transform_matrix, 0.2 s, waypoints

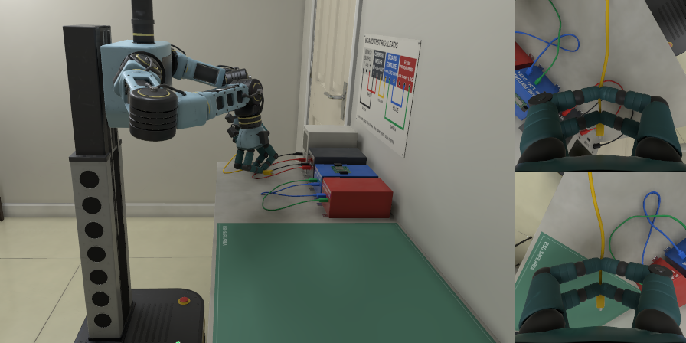R 380 -270 113, 16 -2 -99, 75 65 11, 0, tips 19 -4 109, 19 6 109, -19 6 108, -19 -6 108. L 384 -12 110, 24 -20 -95, -73 61 -31, 0, tips 19 5 109, 19 -6 109, -19 -6 108, -19 6 108. Base. Camera 290 -1386 509, 7 94 -33, 100 -7 3
right matrix: -0.636 0.754 0.162 0.380 0.762 0.647 -0.024 -0.270 -0.123 0.108 -0.986 0.113; gripper: 0.000; thumb: 0.019 -0.004 0.109; index: 0.019 0.006 0.109; middle: -0.019 0.006 0.108; ring: -0.019 -0.006 0.108
left matrix: -0.645 -0.726 0.237 0.384 -0.764 0.614 -0.197 -0.012 -0.002 -0.308 -0.951 0.110; gripper: 0.000; thumb: 0.019 0.005 0.109; index: 0.019 -0.006 0.109; middle: -0.019 -0.006 0.108; ring: -0.019 0.006 0.108
base: 0.000 0.000 0.000

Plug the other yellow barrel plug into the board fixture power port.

right matrix: -0.772 0.607 0.189 0.401 0.616 0.788 -0.016 -0.252 -0.158 0.104 -0.982 0.114; thumb: 0.019 0.009 0.096; index: 0.019 -0.012 0.090; middle: -0.019 -0.011 0.091; ring: -0.019 0.011 0.091
left matrix: -0.773 -0.597 0.213 0.404 -0.632 0.751 -0.188 -0.018 -0.047 -0.280 -0.959 0.108; thumb: 0.019 -0.008 0.097; index: 0.019 0.013 0.090; middle: -0.019 0.011 0.092; ring: -0.019 -0.011 0.092
